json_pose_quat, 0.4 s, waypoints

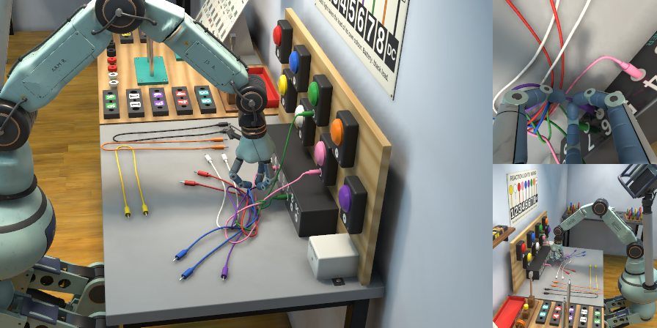R 542 -62 38, 12 0 -99, 99 2 12, 10, tips 0 -23 133, 7 1 136, -9 2 136. Base. Camera 202 -1495 988, 18 84 -52, 98 -19 4
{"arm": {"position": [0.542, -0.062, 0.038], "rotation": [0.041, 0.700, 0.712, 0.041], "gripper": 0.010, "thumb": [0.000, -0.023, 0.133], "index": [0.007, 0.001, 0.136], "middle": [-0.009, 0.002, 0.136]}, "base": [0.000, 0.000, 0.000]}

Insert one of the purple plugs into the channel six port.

{"arm": {"position": [0.548, -0.063, 0.033], "rotation": [0.045, 0.702, 0.709, 0.042], "gripper": 0.000, "index": [-0.004, 0.000, 0.130], "middle": [0.003, -0.001, 0.130]}}
